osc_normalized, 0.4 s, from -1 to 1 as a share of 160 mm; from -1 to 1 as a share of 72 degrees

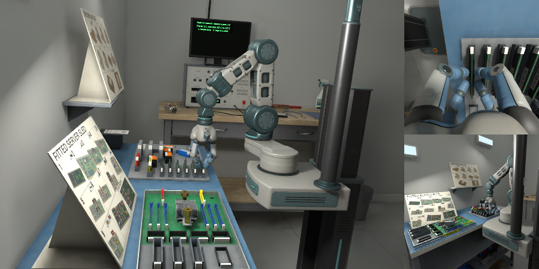R 334 -117 49, -1 0 -100, 70 -71 0, 22, tips 0 -21 157, 21 0 157, 0 20 157, -21 0 157. Base. Camera 513 1277 486, -12 -97 -22, -99 11 7

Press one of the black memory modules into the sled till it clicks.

[0.001, 0.002, -0.016, 0.003, -0.006, 0.000, 0.72, 0.000, 0.000, 0.000, 0.000, 0.000, 0.000, 0.000, 0.000, 0.000, 0.000, 0.000, 0.000, 0.000, 0.000, 0.000]
